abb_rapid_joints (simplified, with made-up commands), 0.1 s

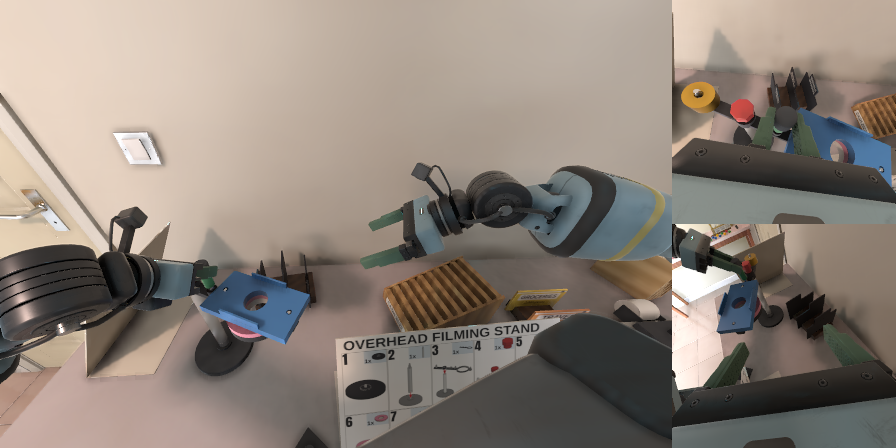R joints 123 82 -105 133 -77 37 -7, 407 -219 375, 47 68 -56, 82 -58 -1, 105. L joints 93 46 -77 126 -129 67 55, 491 98 333, 65 -38 -66, -50 -87 1, 25. Torso joints 500. Base. Head -21 35. Camera 119 -32 654, 76 -30 -58, -36 -93 0
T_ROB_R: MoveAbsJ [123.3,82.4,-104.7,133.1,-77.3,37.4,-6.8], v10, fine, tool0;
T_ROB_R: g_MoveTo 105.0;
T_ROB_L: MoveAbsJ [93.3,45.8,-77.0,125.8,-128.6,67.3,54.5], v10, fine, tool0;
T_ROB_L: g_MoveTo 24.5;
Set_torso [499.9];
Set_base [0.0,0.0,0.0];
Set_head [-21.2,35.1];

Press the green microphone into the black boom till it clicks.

T_ROB_L: MoveAbsJ [92.7,45.8,-77.3,125.8,-129.4,67.0,54.6], v30, fine, tool0;
T_ROB_L: g_MoveTo 0.0;
